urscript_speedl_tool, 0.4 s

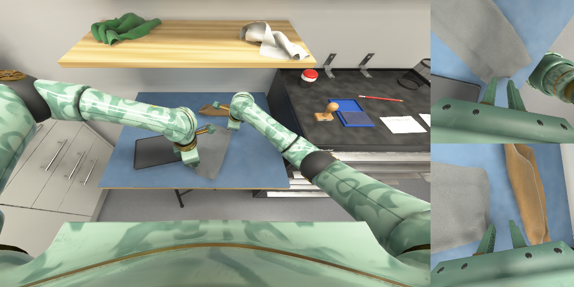R 72 535 451, -9 91 41, 14 -40 91, 30. L -78 489 229, 6 100 -2, 28 -4 -96, 22. Base. Head 0 58. Camera 1381, 0 85 53, 100 0 0

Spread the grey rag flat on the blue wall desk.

speedl(in_tool([0.013, 0.013, -0.043, -0.08, -0.09, 0.61]), a=5) # right
rq_move(186) # right
speedl(in_tool([-0.004, 0.014, 0.007, 0.02, -0.02, -0.51]), a=5) # left
rq_move(197) # left
set_base([0.000, 0.000, 0.000])
set_head([0.00, 0.00])
